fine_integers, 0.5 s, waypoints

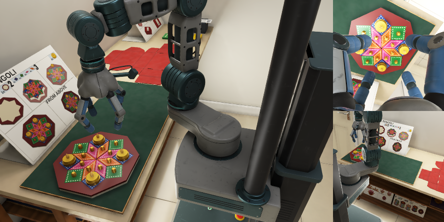R 377 135 216, 1 1 -100, 34 94 1, 85, tips 0 -52 157, 52 0 157, 0 52 157, -52 0 158. Base. Camera 7 636 665, 27 -76 -59, -95 -31 -4
37666,13533,21576,5382,30906,97,8457,0,-5163,15739,5206,0,15748,0,5194,15736,-5170,0,15773,0,0,0

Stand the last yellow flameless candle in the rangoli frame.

37595,13528,21886,5387,30934,9,8472,0,-5120,15711,5216,0,15742,0,5203,15730,-5182,0,15766,15,2,-2
